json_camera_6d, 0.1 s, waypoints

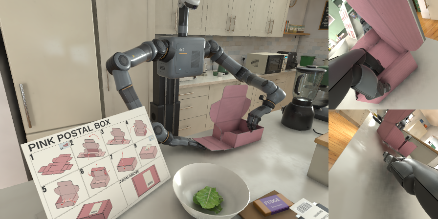R 99 227 1019, 25 88 39, 94 -32 12, 27, tips 58 103 74, 33 140 100, 6 153 101, -22 144 97. L 496 100 1149, -9 95 31, 91 -5 41, 4, tips 17 -35 123, 24 -57 124, 6 -55 124, -13 -52 120. Base. Camera 1448, 2 -94 -35
{"right": {"position": [0.099, 0.227, 1.019], "rotation": [-0.236, -0.336, 0.912, 0.938, -0.325, 0.123], "gripper": 0.027, "thumb": [0.058, 0.103, 0.074], "index": [0.033, 0.140, 0.100], "middle": [0.006, 0.153, 0.101], "ring": [-0.022, 0.144, 0.097]}, "left": {"position": [0.496, 0.100, 1.149], "rotation": [-0.405, -0.319, 0.857, 0.910, -0.046, 0.413], "gripper": 0.004, "thumb": [0.017, -0.035, 0.123], "index": [0.024, -0.057, 0.124], "middle": [0.006, -0.055, 0.124], "ring": [-0.013, -0.052, 0.120]}, "base": [0.000, 0.000, 0.000]}

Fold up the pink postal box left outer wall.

{"right": {"position": [0.099, 0.227, 1.018], "rotation": [-0.236, -0.335, 0.912, 0.938, -0.325, 0.123], "gripper": 0.027, "thumb": [0.057, 0.104, 0.074], "index": [0.034, 0.142, 0.097], "middle": [0.006, 0.153, 0.101], "ring": [-0.022, 0.144, 0.098]}, "left": {"position": [0.495, 0.100, 1.150], "rotation": [-0.401, -0.322, 0.858, 0.911, -0.047, 0.409], "gripper": 0.000, "thumb": [0.017, -0.053, 0.116], "index": [0.023, -0.044, 0.119], "middle": [0.006, -0.051, 0.123], "ring": [-0.013, -0.050, 0.119]}, "base": [0.000, 0.000, 0.000]}
